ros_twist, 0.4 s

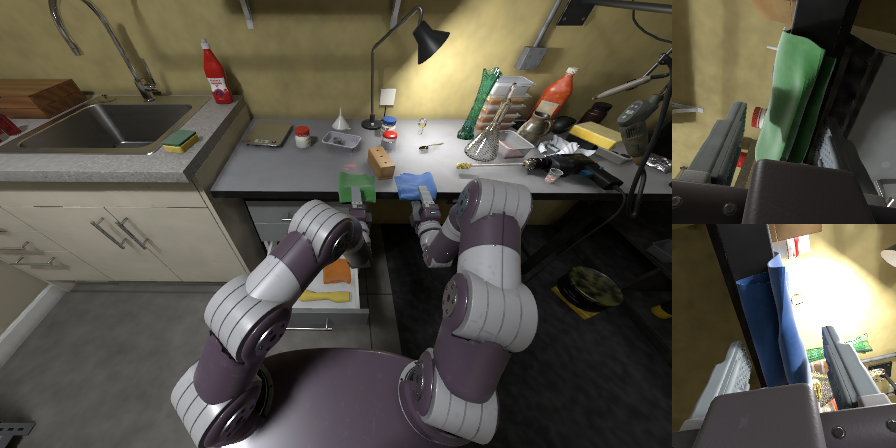R 592 -284 792, 100 0 8, -8 -1 100, 63. L 593 -66 790, 100 0 9, 9 0 -100, 62. Base. Head 0 48. Camera 21 -2 1294, 67 0 -74, 0 -100 0

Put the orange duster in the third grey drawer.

right_twist: {linear: {x: 0.005, y: 0.001, z: 0.001}, angular: {x: 0.00, y: 0.00, z: 0.00}}
right_gripper: {position: 0.063}
left_twist: {linear: {x: 0.003, y: 0.001, z: 0.003}, angular: {x: 0.00, y: -0.01, z: 0.00}}
left_gripper: {position: 0.062}
cmd_vel: {linear: {x: 0.000, y: 0.000}, angular: {z: 0.000}}
head: {pan: 0.00, tilt: 0.00}
